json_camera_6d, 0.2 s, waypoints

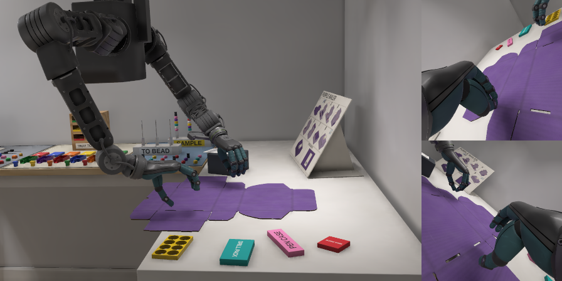R -79 145 1310, 49 82 30, 80 -56 20, 63, tips 15 8 124, 21 86 125, 4 86 125, -12 86 122. L 75 107 1553, 24 96 -11, -46 21 86, 0, tips 16 -42 121, 21 -53 123, 4 -56 124, -12 -60 122. Base. Camera 422, -5 -98 -17
{"right": {"position": [-0.079, 0.145, 1.310], "rotation": [-0.335, -0.139, 0.932, 0.802, -0.561, 0.205], "gripper": 0.063, "thumb": [0.015, 0.008, 0.124], "index": [0.021, 0.086, 0.125], "middle": [0.004, 0.086, 0.125], "ring": [-0.012, 0.086, 0.122]}, "left": {"position": [0.075, 0.107, 1.553], "rotation": [-0.855, 0.156, -0.494, -0.460, 0.212, 0.862], "gripper": 0.000, "thumb": [0.016, -0.042, 0.121], "index": [0.021, -0.053, 0.123], "middle": [0.004, -0.056, 0.124], "ring": [-0.012, -0.060, 0.122]}, "base": [0.000, 0.000, 0.000]}

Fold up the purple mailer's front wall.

{"right": {"position": [-0.131, 0.146, 1.340], "rotation": [-0.282, -0.144, 0.948, 0.805, -0.573, 0.152], "gripper": 0.063, "thumb": [0.015, 0.008, 0.124], "index": [0.021, 0.085, 0.125], "middle": [0.004, 0.086, 0.125], "ring": [-0.012, 0.087, 0.122]}, "left": {"position": [0.071, 0.120, 1.520], "rotation": [-0.926, 0.125, -0.356, -0.340, 0.132, 0.931], "gripper": 0.007, "thumb": [0.015, -0.035, 0.124], "index": [0.021, -0.058, 0.125], "middle": [0.004, -0.059, 0.126], "ring": [-0.013, -0.060, 0.122]}, "base": [0.000, 0.000, 0.000]}
